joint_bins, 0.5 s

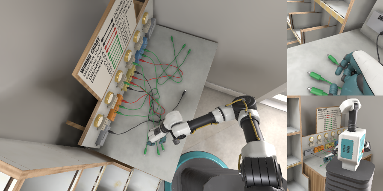R joints -26 49 117 61 -43 6, 333 -305 809, -8 35 -93, 98 22 0, 10, tips 17 30 106, 17 65 108, 6 44 74, -10 40 66, -21 39 60. Torso joints 384. Base. Camera 339 -236 1985, 5 -29 -96, -100 1 -6

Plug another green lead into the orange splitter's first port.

119 88 140 47 124 195 26 128 128 128 128 128 128 128 128 128 128 128 128 128 128 128 128 128 128 128
